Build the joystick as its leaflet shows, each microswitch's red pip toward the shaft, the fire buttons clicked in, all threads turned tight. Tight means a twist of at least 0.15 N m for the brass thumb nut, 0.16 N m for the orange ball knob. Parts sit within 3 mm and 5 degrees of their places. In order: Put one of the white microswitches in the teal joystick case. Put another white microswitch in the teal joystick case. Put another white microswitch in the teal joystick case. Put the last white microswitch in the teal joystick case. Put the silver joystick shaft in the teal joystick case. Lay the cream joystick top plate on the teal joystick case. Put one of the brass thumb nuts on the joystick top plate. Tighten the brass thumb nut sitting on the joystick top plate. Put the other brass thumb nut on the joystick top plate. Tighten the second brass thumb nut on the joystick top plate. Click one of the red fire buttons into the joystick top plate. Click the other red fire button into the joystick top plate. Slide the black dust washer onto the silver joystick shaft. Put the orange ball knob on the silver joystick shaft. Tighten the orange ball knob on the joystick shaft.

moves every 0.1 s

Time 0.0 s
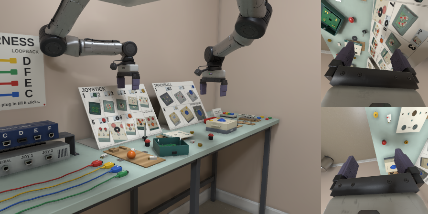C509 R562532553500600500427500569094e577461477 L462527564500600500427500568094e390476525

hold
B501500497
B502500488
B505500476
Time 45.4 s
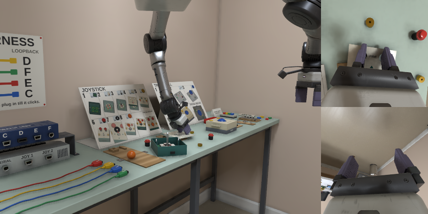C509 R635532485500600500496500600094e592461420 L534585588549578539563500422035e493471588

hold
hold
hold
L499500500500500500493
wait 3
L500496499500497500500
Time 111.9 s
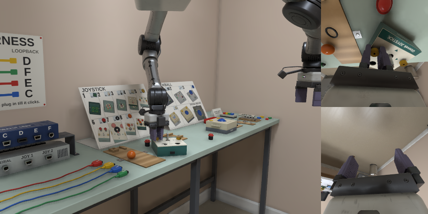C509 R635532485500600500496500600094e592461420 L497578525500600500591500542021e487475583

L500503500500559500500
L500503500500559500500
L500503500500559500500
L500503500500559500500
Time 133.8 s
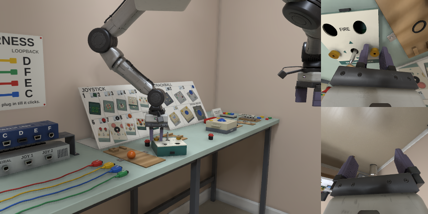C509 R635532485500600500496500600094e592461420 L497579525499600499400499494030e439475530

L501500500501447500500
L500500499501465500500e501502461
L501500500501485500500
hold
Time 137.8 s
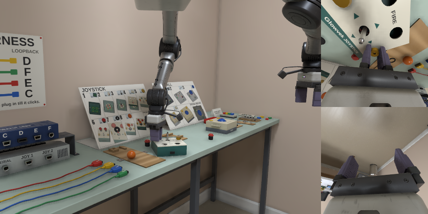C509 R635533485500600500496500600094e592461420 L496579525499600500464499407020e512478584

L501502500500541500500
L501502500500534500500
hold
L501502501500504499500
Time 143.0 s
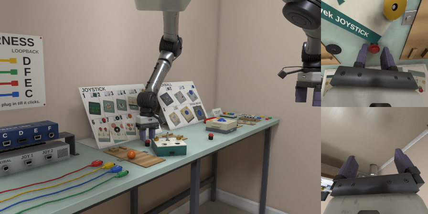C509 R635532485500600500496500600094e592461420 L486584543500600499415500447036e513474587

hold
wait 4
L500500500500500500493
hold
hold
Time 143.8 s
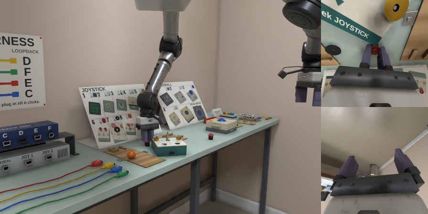C509 R635532485500600500496500600094e592461420 L486585544500600500415500447020e513475587

L500494500
L501485498500499500500
L505471494500496500500
L509460486500491500500
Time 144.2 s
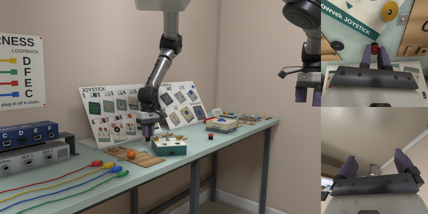C509 R635532485500600500496500600094e592461420 L487576542500600500417500444020e513471590

L517460474500483500500
L524467462500475500500
L530483452500469500500
L531497449500468500500
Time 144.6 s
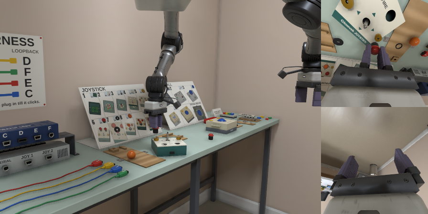C509 R635532485500600500496500600094e592461420 L497565526500600500443500418020e514470591

L527509455500472500500
L521514465500478500500
L512513480500486500500
L507508490500493500500
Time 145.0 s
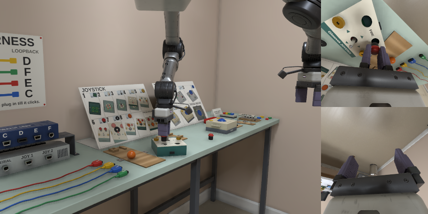C509 R635532484500600500496500600094e592461420 L505570513500600500468500405020e516480582

L502504497
hold
hold
hold
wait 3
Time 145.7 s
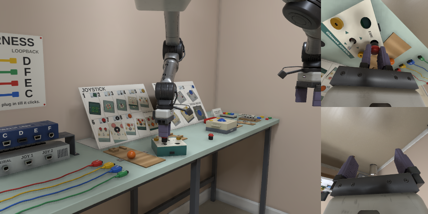C509 R635532485500600500496500600094e592461420 L505571513500600500469500405020e516481581

L501503501
L501505501
L500507501
L499507500
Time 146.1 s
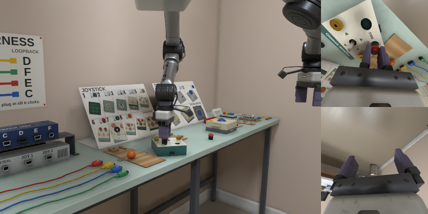C509 R635532485500600500496500600094e592461420 L505573513500600500469500405020e516481580

L500506500
L500504500
L500502500501500500500
hold
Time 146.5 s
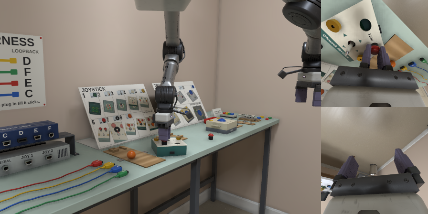C509 R635532485500600500496500600094e592461420 L505574513500600500469500405020e516482579

hold
L500502501
L500505501
L500508501
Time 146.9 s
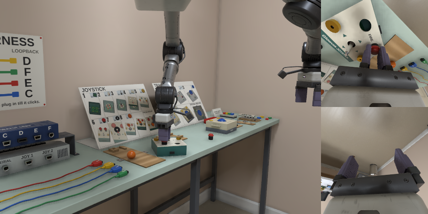C509 R635532485500600500496500600094e592461420 L505575513500600500469500405020e516482579

L500509501
L500509501
L500508501
hold
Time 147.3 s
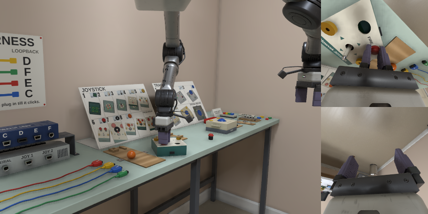C509 R635532485500600500496500600094e592461420 L505578513500600500469500405020e516483578

L501503501
L501501501
L501499501
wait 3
L501499501500500500510
hold
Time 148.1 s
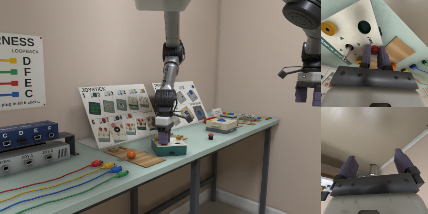C509 R635532484500600500496500600094e592461420 L505578513499600500469500405020e516483578

hold
hold
hold
hold
hold
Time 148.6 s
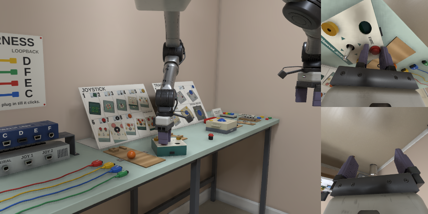C509 R635532485500600500496500600094e592461420 L505578513500600500469500405030e516483578

hold
L500495500
L501488502500498500500
L507478508500494500500
L514470515500489500506
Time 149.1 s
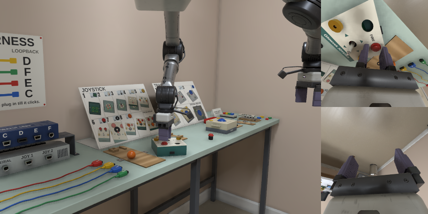C509 R635533484500600500496500600094e592461420 L506573514500600500472500404030e516480581

L525470526500481500500
L534475535500473500500
L541485543500468500500
L543495546500466500500
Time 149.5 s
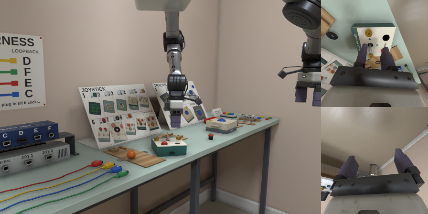C509 R635532485500600500496500600094e592461420 L519563527499600500507500400036e516467592

L545503547500465500500
L545507546501465500500
L544510546501465500500
L544513546500465499500
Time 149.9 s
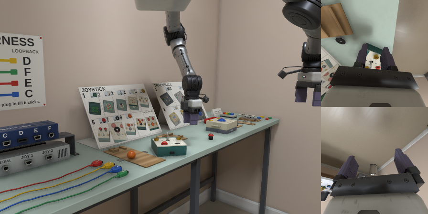C509 R635532485500600500496500600094e592461420 L537565547499600500554501416036e518459598

L543515546500466499500
L542517544500467500500
L540518541500469500500
L537519538501471500500
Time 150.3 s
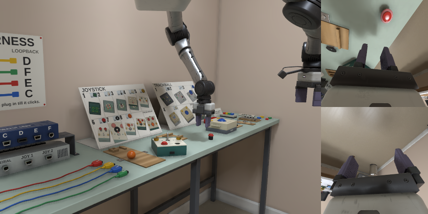C509 R635532485500600500496500600094e592461420 L555572565499600500587500451036e521459597

L529517531501477500500
L521515522500483500500
L513511514500490500500
L507507508501494499500
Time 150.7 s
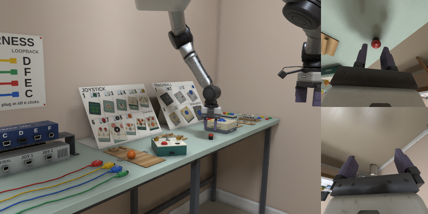C509 R635532485500600500496500600094e592461420 L565579575499600500597501476036e526463594

hold
L500501501
L500500500
hold
hold
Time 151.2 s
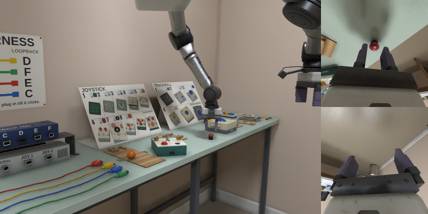C509 R635532485500600500496500600094e592461420 L565579576500600500597500478036e526464593

hold
hold
L500503499
L500506497499500501500
L499510495
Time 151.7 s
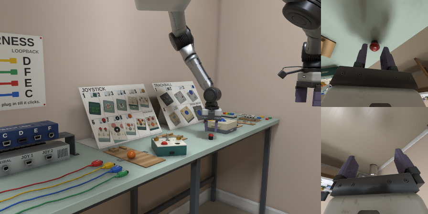C509 R635532485500600500496500600094e592461420 L565581575499600500597501478036e526465592

L500512496500500500478
L499511497
L500507499
hold
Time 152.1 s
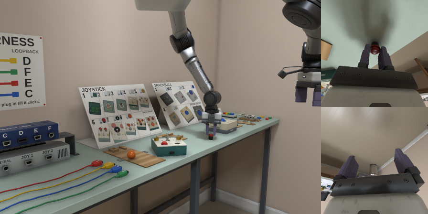C509 R635532485500600500496500600094e592461420 L565585574500600500597500478021e527468590

L500501500
hold
hold
L500500500500500500492
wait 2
L499496498500498500500
L496490495500494500500
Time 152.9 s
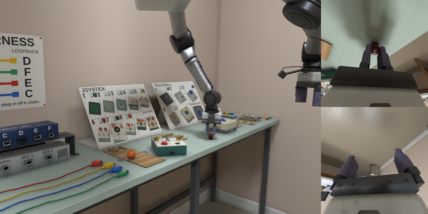C509 R635532485500600500496500600094e592461420 L565584574500600500598500479020e527468590

L488482486500484500500e491488511
L480476476500473500500
L473476466500463500500
L469478460500457500500
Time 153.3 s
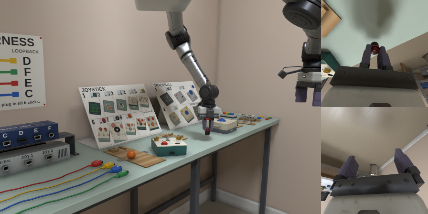C509 R635532485500600500496500600094e592461420 L558575565500600500599500513020e520463595

L466481456500452500500
L464482455500449500500
L463485453500448500500
L463487452500448501500
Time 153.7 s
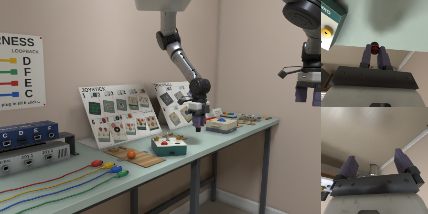C509 R635532485500600500496500600094e592461420 L543568547500600501567500575020e508465594

L463490453500448501500
L463492454500448500500
L464497455500450500500
L466503457500452500500
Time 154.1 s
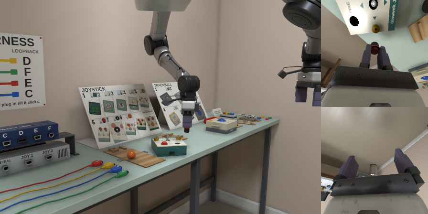C509 R635532485500600500496500600094e592461420 L528564528499600500499500600020e492474586

L473509465500461500500
L480513475500471500500
L489513486500483500500
L494509493500492500500
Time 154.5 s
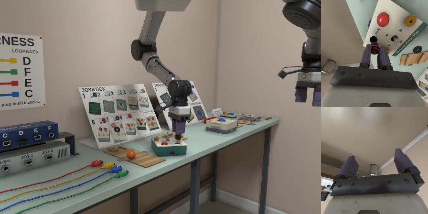C509 R635532484500600500496500600094e592461420 L519569517499600499457500590020e479481574

L499505498
hold
hold
hold
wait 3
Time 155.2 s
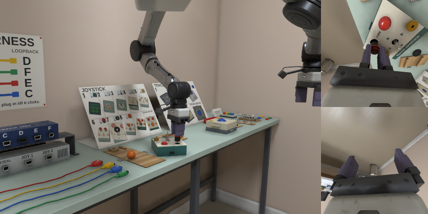C509 R635532485500600500496500600094e592461420 L519570516499600500455500589020e479481573

L500503500500500501500
L500506499
L500508499499499501500
L500508499
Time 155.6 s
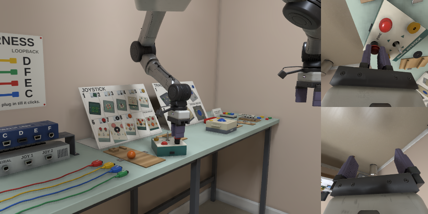C509 R635532484500600500496500600094e592461420 L519573516498600499454500589020e479482572

L500506500
L500504500
hold
hold
L500500500
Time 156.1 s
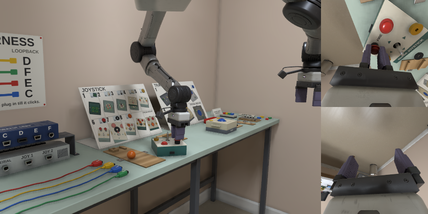C509 R635532485500600500496500600094e592461420 L519574516498600499454500589020e479483571

Le504499502
hold
hold
L499502500
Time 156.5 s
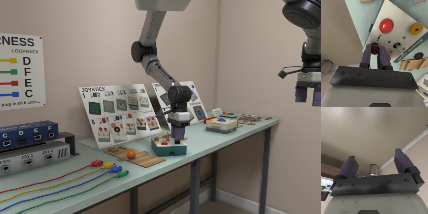C509 R635532485500600500496500600094e592461420 L519574516498600499454500589020e480483572

L499505500
L500508500
L500510500
L500509500
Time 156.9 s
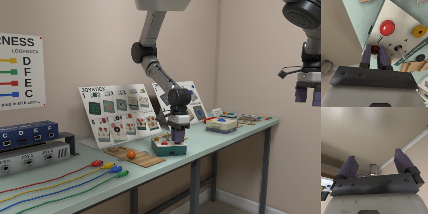C509 R635532485500600500496500600094e592461420 L519578516498600499454500589020e481484571

L500507500
hold
L500503500
L500501500
L500499500
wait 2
